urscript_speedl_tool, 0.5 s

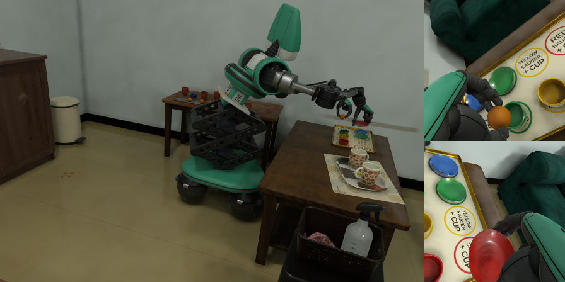R 919 557 1804, -1 100 0, 94 1 35, 78, tips 14 2 124, 23 96 125, 7 95 125, -10 42 57, -21 41 52. L 906 584 2035, -1 100 1, -94 -1 34, 28, tips 15 -26 124, 24 -69 125, 6 -69 125, -10 -43 58, -22 -41 53. Base. Camera 1183, 3 38 93, 100 -8 0

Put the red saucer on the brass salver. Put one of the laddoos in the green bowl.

speedl(in_tool([-0.030, 0.087, 0.171, 0.00, 0.00, 0.03]), a=5) # right
rq_move(86) # right
set_thumb([0.004, 0.001, 0.001]) # right
set_index([0.000, 0.000, 0.000]) # right
set_middle([0.000, 0.000, 0.000]) # right
set_ring([0.000, 0.000, 0.000]) # right
set_little([0.000, 0.000, 0.000]) # right
speedl(in_tool([-0.025, -0.059, 0.120, 0.00, 0.00, 0.00]), a=5) # left
rq_move(219) # left
set_thumb([0.000, 0.000, 0.000]) # left
set_index([0.000, 0.000, 0.000]) # left
set_middle([0.000, 0.000, 0.000]) # left
set_ring([0.000, 0.000, 0.000]) # left
set_little([0.000, 0.000, 0.000]) # left
set_base([0.000, 0.000, 0.000])
